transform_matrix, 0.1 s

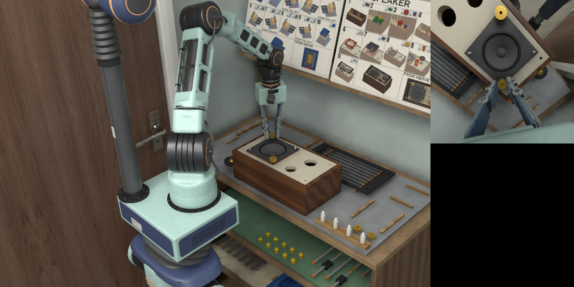R 504 161 151, 0 0 -100, -86 51 0, 24. Base. Camera -675 -999 1090, 54 67 -51, 75 -65 -7
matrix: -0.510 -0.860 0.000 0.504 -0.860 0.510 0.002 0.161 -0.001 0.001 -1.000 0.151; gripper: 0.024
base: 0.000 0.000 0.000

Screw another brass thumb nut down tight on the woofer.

matrix: -0.510 -0.860 0.000 0.505 -0.860 0.510 0.002 0.161 -0.002 0.001 -1.000 0.152; gripper: 0.034
